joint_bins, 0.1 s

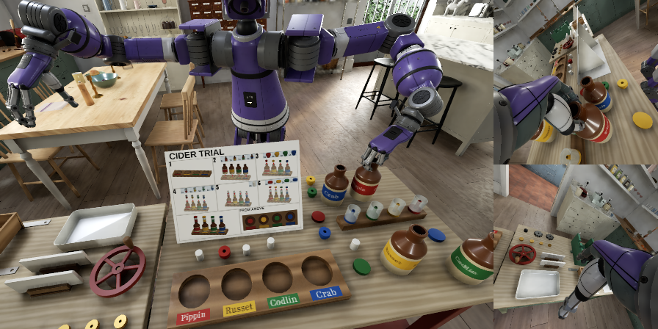R joints 106 73 -62 97 -104 82 -155, 516 -395 410, 0 0 -100, 100 -6 0, 96, tips 15 -12 123, 21 106 124, 4 106 125, -13 107 122. L joints 93 122 -103 110 132 -50 -84, 208 470 178, 0 0 -100, -69 72 0, 29, tips 15 -25 124, 25 -69 125, 6 -68 125, -10 -40 59. Torso joints 485. Base. Camera 871 262 643, -74 -26 -62, -30 95 -4

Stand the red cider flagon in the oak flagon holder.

128 128 128 128 128 128 128 255 128 128 128 128 128 128 128 128 128 128 128 128 124 131 143 130 128 124 142 36 128 128 128 128 128 127 128 128 128 128 128 128 128 128 128 128
